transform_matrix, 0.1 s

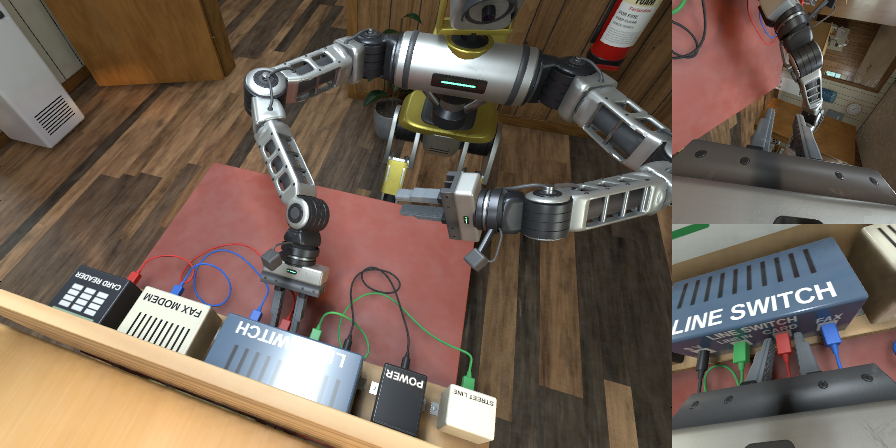R 687 -199 56, 77 1 -64, 1 -100 -1, 29. L 469 -40 212, -11 -93 -34, -4 -34 94, 27. Base. Camera 867 -15 702, -53 -21 -82, -32 95 -4
right matrix: 0.639 0.008 0.769 0.687 0.001 -1.000 0.010 -0.199 0.769 -0.005 -0.639 0.056; gripper: 0.029
left matrix: 0.993 -0.040 -0.112 0.469 -0.119 -0.340 -0.933 -0.040 -0.001 0.940 -0.342 0.212; gripper: 0.027
base: 0.000 0.000 0.000

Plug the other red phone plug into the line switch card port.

right matrix: 0.646 0.008 0.764 0.684 0.002 -1.000 0.009 -0.199 0.764 -0.004 -0.646 0.062
left matrix: 0.993 -0.041 -0.113 0.469 -0.121 -0.339 -0.933 -0.040 0.000 0.940 -0.342 0.212
